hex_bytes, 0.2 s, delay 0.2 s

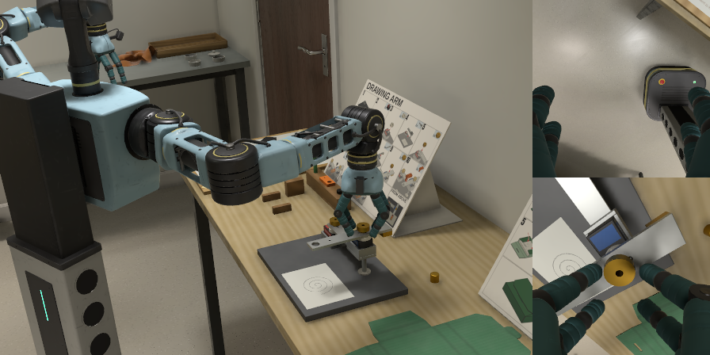R 146 694 1287, -2 100 -8, 97 0 -23, 31, tips 19 -24 131, 19 23 131, -19 23 131, -19 -24 131. L -526 540 2043, 0 100 0, 77 0 -64, 112, tips 19 66 131, 19 -66 131, -19 -66 131, -19 66 131. Base. Camera 830, -3 40 91, 100 8 0

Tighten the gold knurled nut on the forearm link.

81885C7F97767E828CB8D800800800800800800800800800800800800800800800800800800000800800800800800800800800800800800800800800800
